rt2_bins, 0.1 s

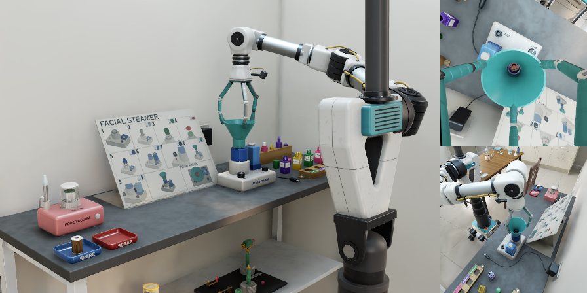R 664 -221 232, 1 -2 -100, 0 100 -2, 104, tips 0 -59 199, 48 28 199, -52 30 199. Camera -630 1039 533, 73 -65 -21, -67 -74 0

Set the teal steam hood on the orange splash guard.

0 128 128 128 128 128 128 124 128 115 129 145 137 131 111 138 130
